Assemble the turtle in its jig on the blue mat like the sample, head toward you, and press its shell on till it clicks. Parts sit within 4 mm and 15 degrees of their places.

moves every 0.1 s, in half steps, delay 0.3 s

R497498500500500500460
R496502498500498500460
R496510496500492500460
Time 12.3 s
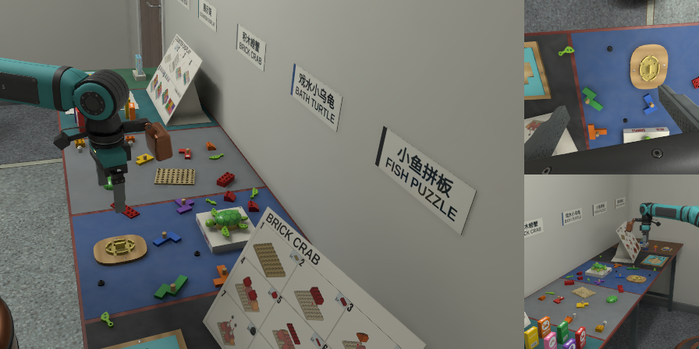C529 R432645475500600500447500585110

R498532483500478500460
R499560466500458500471
R498586445500432500500
R495600429500412500500
R495606418499398499500
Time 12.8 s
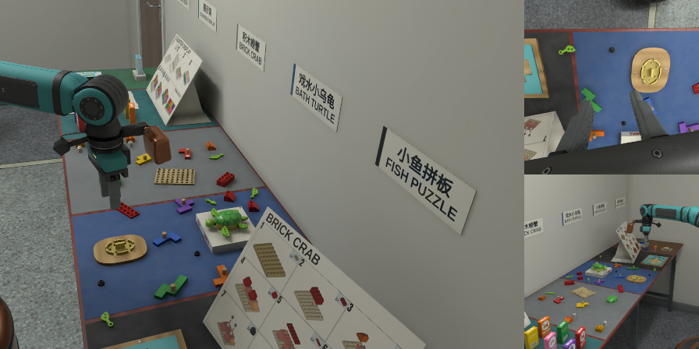C529 R432651472500600500437500578037

R497608414499392499500
R495606415500394500500
R496606419500398500500
R496604433500416500500
R496600452499438499500
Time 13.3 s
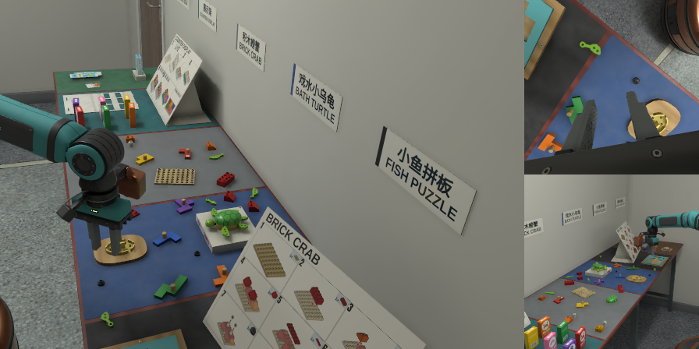C529 R432672457500600500403500523037

R496580471499462499500
R496554487
R499526496
hold
hold
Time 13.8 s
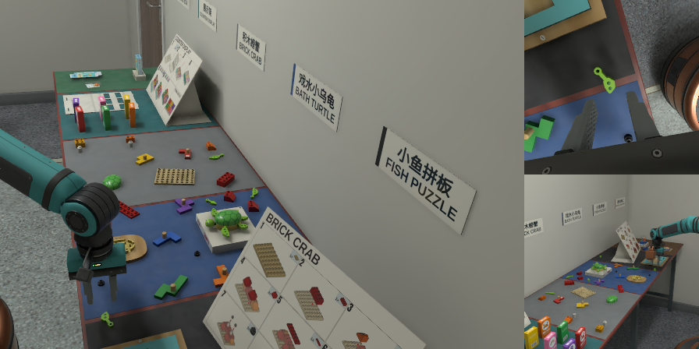C529 R431695445500600500404500471037

R497496500
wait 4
R496494501
hold
hold
hold
R499498501
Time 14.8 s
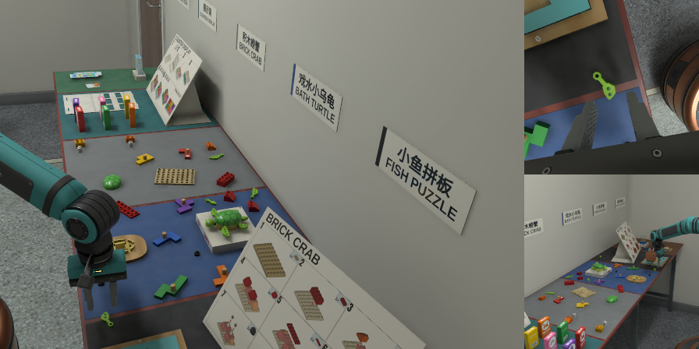C529 R431696444500600500404500471037

R500502500500498500500
R503506500499498501489
R503518500
R503526500
R500534500
R497536500
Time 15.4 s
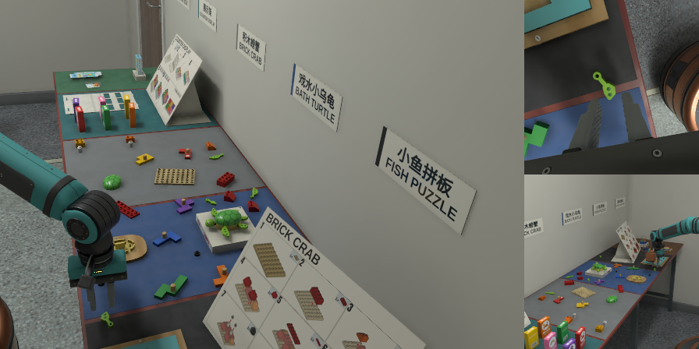C529 R432697444500600500405500470026

R497528500
R497518500
hold
hold
hold
